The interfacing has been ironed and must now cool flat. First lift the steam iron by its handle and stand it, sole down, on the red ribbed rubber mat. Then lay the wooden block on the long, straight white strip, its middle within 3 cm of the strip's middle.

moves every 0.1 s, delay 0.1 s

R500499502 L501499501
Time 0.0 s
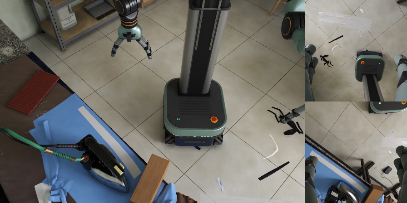C553 R482697456500600500600500499126t500425646i512574647m488574647e436619518 L632697376500600500400500502126t500575645i512426647m488426647e634659453

R501499496498501497500
R502499486496502493500e500499501
R502499474493504488500e500500501
R501499464490505483500t500501500i500499500m500499500e500516505
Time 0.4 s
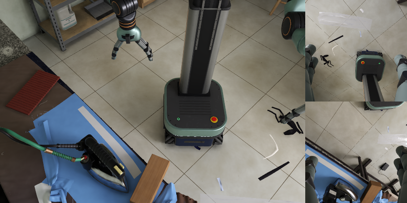C553 R483697449510599495599490496126t500425646i512574647m488574647e436619518 L633697376500600500400500502126t500575645i512426647m488426647e634660453

R500499460487506480500t500509500i500491500m500491500e500517505
R498499459485508479500t500512500i500488500m500488500
R497499461484509480500t500511500i500489500m500489500
R496500463484509481500t500508499i500490499m500490499
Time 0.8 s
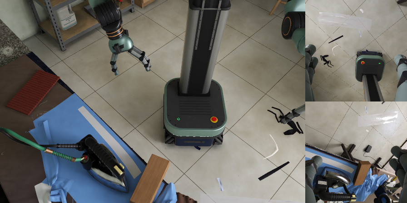C553 R483697431537589473591459490109t500436646i512562647m488562647e437628521 L632697376500600500400500502126t500575645i512426647m488426647e634659453

R494500465483510482500t500507500i500489500m500489500
R493499467483511482500t500506500i500489500m500489500
R492498469482512484500t500506500i500488500m500488500
R492498471482513485500t500507500i500489500m500489500
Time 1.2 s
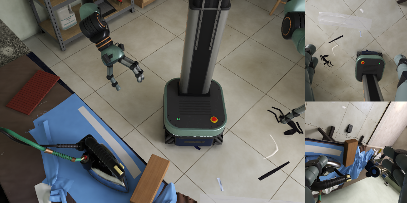C553 R480696415552567447575434490089t500444646i512550647m488550647e440642524 L632697376500600500400500502126t500575645i512426647m488426647e634659453

R491498473482514486500t500508500i500489500m500489500
R490496475483515486500t500508500i500490500m500490500
R490496476483517487500t500508500i500495500m500495500
R490496477484518489500t500509500i500496500m500496500
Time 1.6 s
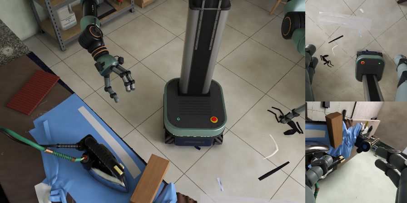C553 R475695402548539422557418494068t500453646i512538647m488538647e445657526 L632697376500600500400500502126t500575645i512426647m488426647e634659453

R489496477484519490500t500509500
R489495478484520491500t500501500i500496500m500496500
R489496479486522492500t500510498i500489498m500489498
R489495480487523494500t500503499i500498499m500498499
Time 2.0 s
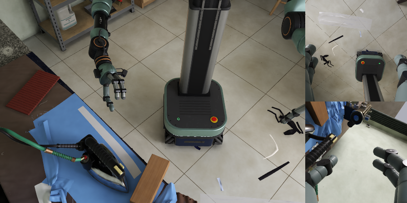C553 R470693391526515404544410498057t500460646i512534647m488534647e456673526 L632697376500600500400500502126t500575645i512426647m488426647e634659453

R489495480488524495500t500513498i500493499m500493499
R490495480490524495500t500499501i500505501m500505501
R491493481492525494500i500505501m500505501
R491493482494526493500t500495501
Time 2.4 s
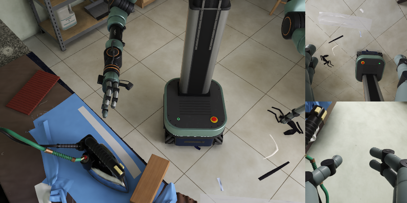C553 R464691382491499400536407498050t500465645i512533646m488533646e473686520 L632697376500600500400500502126t500575645i512426647m488426647e634659453

R492493482497525492500
R493492483500524491500
R494491482502524488500
R495491482505522486500
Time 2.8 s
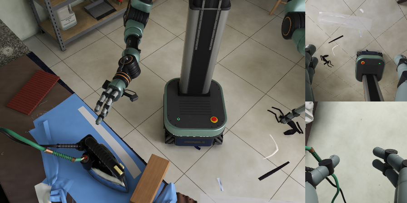C553 R460688374456502410520403488055t500463646i512536647m488536647e490693506 L633697376500600500400500502126t500575645i512426647m488426647e634659453

R496491483507520485500
R498490483510519484500
R500489484512517483500
R501488486514515483500
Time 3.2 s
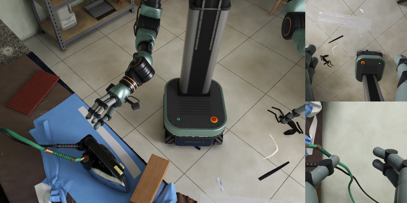C553 R458685366436526428491404473056t500463646i512536647m488536647e500688486 L633697376500600500400500502126t500575645i512426647m488426647e634659453

R502487489516513483500
R504485492517511482500
R506483497517509482500
R507481501518508482500
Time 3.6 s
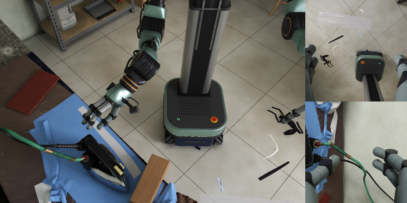C553 R460681363437558449462419455056t500463646i512536647m488536647e503674467 L633697376500600500400500502126t500575645i512426647m488426647e634660453

R508481504518507482500
R509480508517506483500
R509481510515505486500
R508485510511503489500
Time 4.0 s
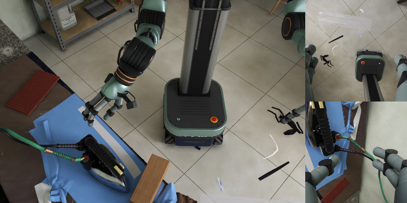C553 R464674366450582472441444442056t500463646i512536647m488536647e502657455 L633697376500600500400500502126t500575645i512426647m488426647e634660453

R505490507507502493500
R501495504
R500498502
hold
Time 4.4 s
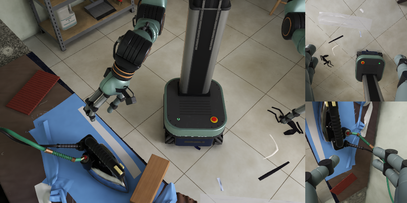C553 R465671367454586478437451439056t500463646i512536647m488536647e501652453 L633697376500600500400500502126t500575645i512426647m488426647e634660453

hold
hold
hold
R501498503
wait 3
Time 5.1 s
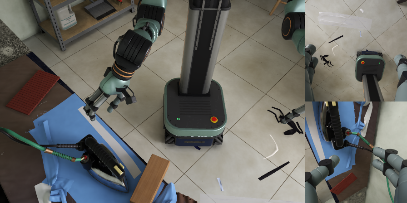C553 R465671368454586478437451440056t500463646i512536647m488536647e501653453 L633697376500600500400500502126t500575645i512426647m488426647e634660453

R500501501 L500501502
R500506501e500504498 L500506502e500505499
R500512502e500511498 L500512502e500512498
R500518502e500517499 L500518501e500517498
R500522501e500519499 L500523501e500519499
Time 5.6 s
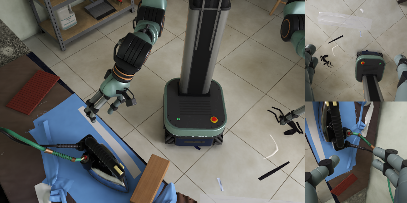C553 R465675368454586478437451439056t500463646i512536647m488536647e501658453 L633701376500600500400500502126t500575645i512426647m488426647e634665453

R501526501e501521500 L501526502e500520500
R501521502e501518499 L501521502e500518499
R501518502e500517499 L501518501e500517498
R500517502e500517498 L500518501e500517498
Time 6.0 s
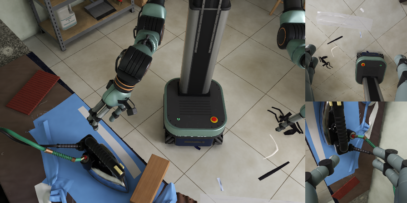C553 R465686367454586478437451439056t500463646i512536647m488536647e501667453 L633712376500600500400500502126t500575645i512426647m488426647e634674453

R500519502e500518498 L500519502e500518498
R500519501e500517498 L500519501e500518499
R501520501e501518499 L500520501e500518499
R501520502e501518499 L500520502e500518499
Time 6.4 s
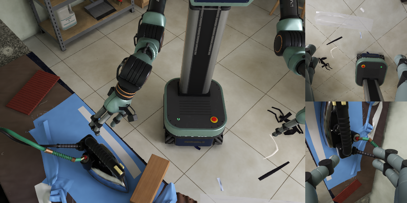C553 R465695367454586478437451440056t500463646i512536647m488536647e501676453 L633721376500600500400500502126t500575645i512426647m488426647e634683453

R501517502e500516499 L500517502e500517499
R500516502e500516498 L501517501e500516498
R500518501e500517498 L501519501e500518498
R500517501e500517498 L500517501e500518498
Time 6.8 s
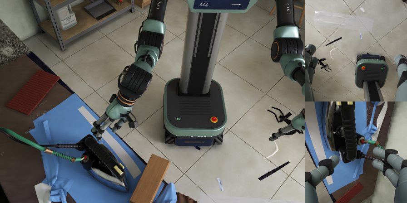C553 R465703368454586478437451439056t500463646i512536647m488536647e501685453 L633729376500600500400500502126t500575645i512426647m488426647e634692453

R501514501e500516497 L500514502e500517498
R501507502e500509498 L500507501e500510498
R500502502
hold
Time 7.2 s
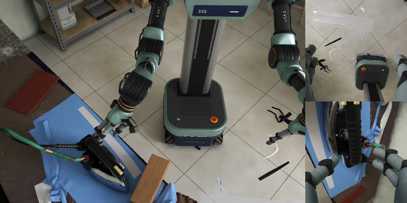C553 R465709367454586478437451439056t500463646i512536647m488536647e501690453 L633734376500600500400500502126t500575645i512426647m488426647e634697453

hold
hold
hold
R498507499t500502500i500499500m500499500
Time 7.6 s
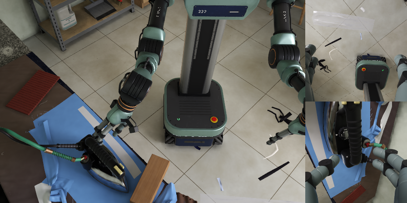C553 R465709368454586478437451440056t500463646i512536647m488536647e501690453 L633734376500600500400500502126t500575645i512426647m488426647e634697453

R494515497500499500500t500508499i500494499m500494499
R491522496t500503500i500498500m500498500
R489525495t500510498i500492499m500492499
R488526495t500498500i500500501m500500501
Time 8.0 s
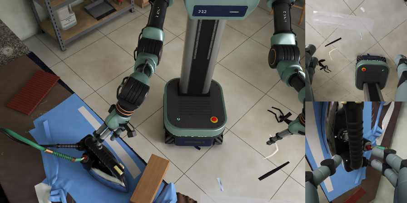C553 R462716366455586478437452439048t500468645i512533646m488533646e500690454 L633734376500600500400500502126t500575645i512426647m488426647e634697453

R488524495i500501500m500501500
R490519496t500495501
R493513497t500503501i500497500m500497500
R495509499t500507499i500494499m500494499
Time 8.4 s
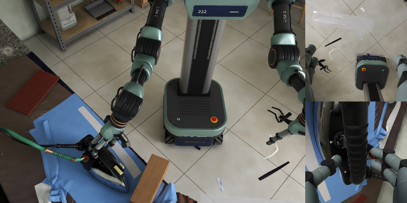C553 R457726363455586478437452439049t500467645i512533646m488533646e498689453 L633734376500600500400500502126t500575645i512426647m488426647e634697453

R497505500t500503500i500497500m500497500
R498503500t500505500i500495500m500495500
R498503500t500508501i500492501m500492501
R498504501t500503500i500498500m500498500
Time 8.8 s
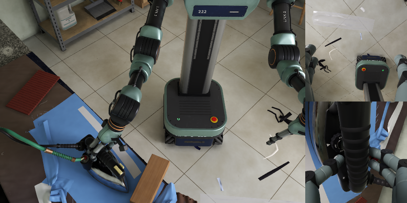C553 R455729362455586478437451439037t500473645i512527646m488527646e498688453 L633734376500600500400500502126t500575645i512426647m488426647e634697453

R498504501t500511497i500491498m500491498
R498503501t500505500i500495500m500495500
R499502501
R499503501t500502501i500497501m500497501
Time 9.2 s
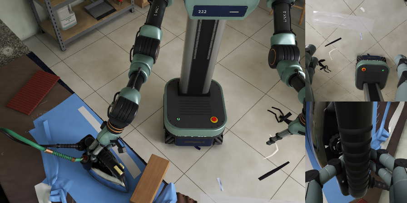C553 R454731362455586478437451439021t500482644i512520646m488520646e497687453 L633734376500600500400500502126t500575645i512426647m488426647e634697453

R499503501t500504500i500496500m500496500
Rt500505500i500495500m500495500
Ri500495500m500495500
Rt500504500i500495500m500495500
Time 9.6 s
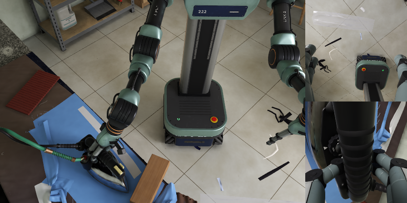C553 R454733361455586478438451439013t500486645i512516647m488516647e497687453 L633734376500600500400500502126t500575645i512426647m488426647e634697453

Rt500504500i500495500m500495500
Rt500504500i500495500m500495500
Rt500504500i500495500m500495500
Rt500504500i500495500m500495500
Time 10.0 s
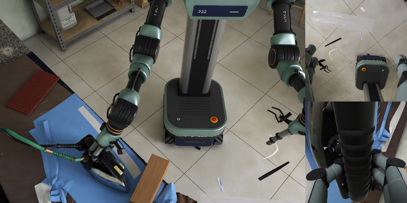C553 R454733361455586478437451439003t500490645i512510647m488510647e497687453 L633734376500600500400500502126t500575645i512426647m488426647e634697453

Rt500499500i500495500m500495500
Rt500506497i500495498m500495498
R501497502t500516491i500489494m500489494
Rt500526484i500483489m500482489
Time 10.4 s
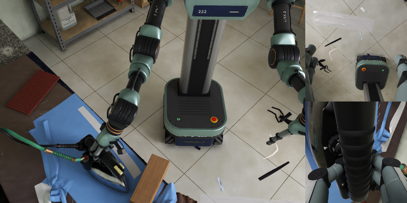C553 R454733361455586478438451439000t500492645i512504646m488505646e497687453 L633734376500600500400500502126t500575645i512426647m488426647e634697453

Rt500524485i500484490m500483490 L501499502
R501496502500500500500i500485492m500483491
Rt500521488m500484492
R501491502
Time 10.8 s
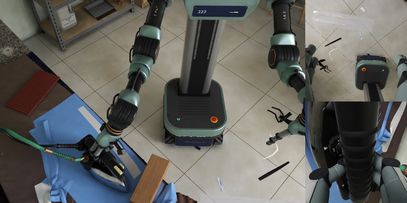C553 R454733361455586478438452439000t500496642i512501643m488503644e497687453 L632734376500600500400500502126t500575645i512426647m488426647e634697453

R501484502
R501475502t500521487
R501464502t500523486i500486492
R503458503
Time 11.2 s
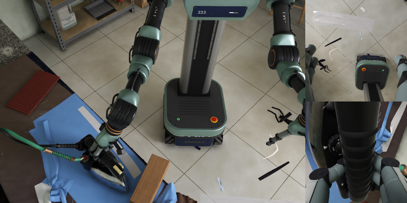C553 R453730361455587479437453438000t500495643i512501643m488503644e497686452 L632735375500600500400500502126t500575645i512426647m488426647e634697453

R505455504m500484491
R504466505
R503478503
R502490503500500500500
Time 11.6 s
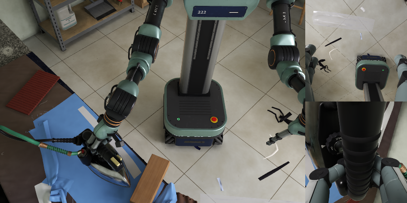C553 R454718361455587478437452439000t500496643i512501643m488503644e497683451 L633734376500600500400500502126t500575645i512426647m488426647e634697453

hold
hold
hold
hold
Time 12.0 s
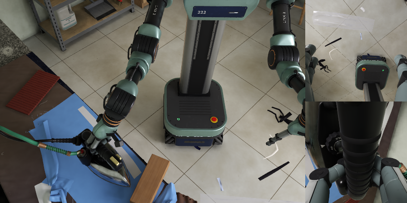C553 R453719361455587478437452438000t500496643i512501643m488503644e497683451 L632734375500600500400500502126t500575645i512426647m488426647e634697453

hold
hold
R498490510500502500500
R492489518500504500500
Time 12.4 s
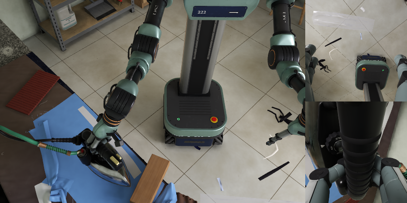C553 R453719361455587478437452439000t500496643i512501643m488503644e496684452 L632734375500600500400500502126t500575645i512426647m488426647e634697453

R484490527500506501500
R478490532499508501500
R473490537499511500500
R470490541500512500500
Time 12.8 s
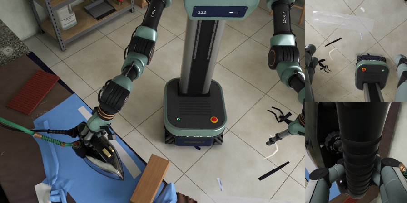C553 R444718372453586482432452445000t500496643i512501643m488503644e489692458 L632734375500600500400500502126t500575645i512426647m488426647e634697453

R469490543500512501500
R468490543500512501500
R467490544500512500500
R467490544500513500500
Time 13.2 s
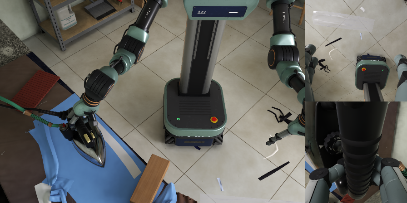C553 R429718389450586491423452458000t500496643i512501643m488503644e476697468 L632734375500600500400500502126t500575645i512426647m488426647e634697453

R469491543500512501500
R469491543500512501500
R468491543500513500500
R468490543500513500500
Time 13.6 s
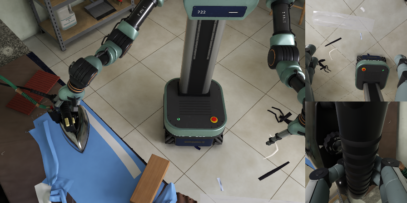C553 R414718407449586500417451473000t500496643i512501643m488503644e464697480 L632734376500600500400500502126t500575645i512426647m488426647e634697453

R468491544501512501500
R468491544501512501500
R468491543500513500500
R468490543500513500500
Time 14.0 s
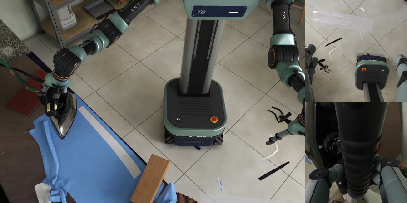C553 R398718425450586509414451488000t500496643i512501643m488503644e452692492 L632734376500600500400500502126t500575645i512426647m488426647e634697453

R468490544500512501500
R467490544500512501500
R467490544500513501500
R468490543500513500500
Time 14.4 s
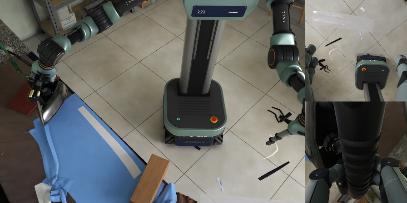C553 R383719442452586518413451503000t500496643i512500643m488503644e444684504 L632734376500600500400500502126t500575645i512426647m488426647e634697453

R468490544500512500500
R469490543500512501500
R470493542500512501500
R475499537500511501500
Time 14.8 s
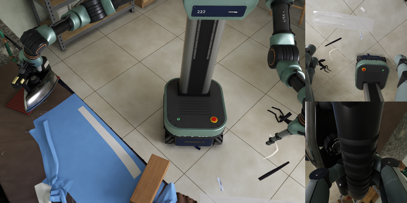C553 R367719460456586527415451519000t500496643i512500643m488503644e441677509 L632734376500600500400500502126t500575645i512426647m488426647e634697453

R486509525500507501500
R497516511
R503514500499501500500
R504507496
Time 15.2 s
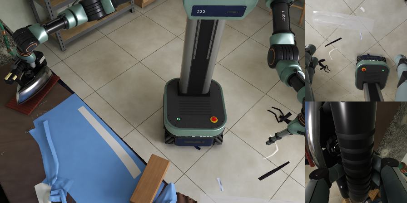C553 R360727468458586530417450525000t500495643i512500643m488502644e442680507 L632734376500600500400500502126t500575645i512426647m488426647e635697453

R503501495
R504500497
R504502498
R503505498
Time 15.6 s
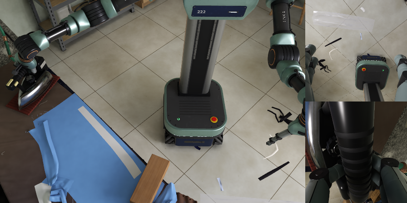C553 R360731466458585531417450526000t500496643i512500643m488502644e444682502 L633734376500600500400500502126t500575645i512426647m488426647e634697453

Ri500486492
R503502499m500484492
Rt500520487
Rm500484491
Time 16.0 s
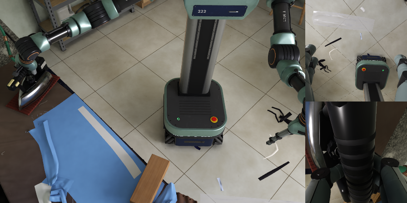C553 R360732465458586530417450526000t500498642i512500643m488501644e444682501 L632734376500600500400500502126t500575645i512426647m488426647e634697453

R503499502m500483491
hold
L501499501
R502504502t500512493i500491496m500490495
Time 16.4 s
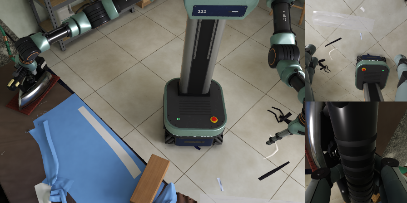C553 R360733465458586530417451526000t500498642i512500643m488501644e444682501 L632734376500600500400500502126t500575645i512426647m488426647e634697453

Rt500502499i500498499m500498499
Rt500499500i500501500m500501500
Rt500498500i500502500m500502500
Rt500497499i500503499m500503499
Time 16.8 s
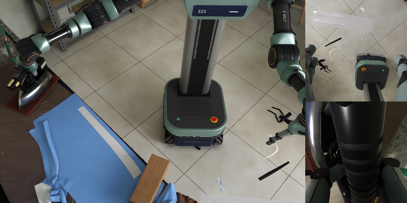C553 R360734465459586530417451526000t500496643i512503644m488503645e444683500 L632734376500600500400500502126t500575645i512426647m488426647e634697453

Rt500494500i500507500m500507500
Rt500489502i500512502m500512502
Rt500489502i500512502m500512502
Rt500491502i500509502
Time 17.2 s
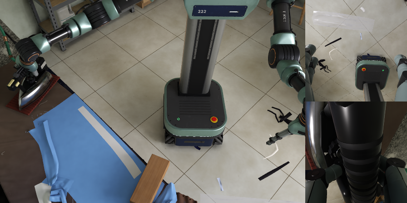C553 R360734465459586530417451526009t500486644i512512645m488513645e444683500 L632734376500600500400500502126t500575645i512426647m488426647e634697453

Rm500505501
R502495501t500492501i500508501m500508501
R502489501m500509502
R502485500t500493501i500507501m500511501
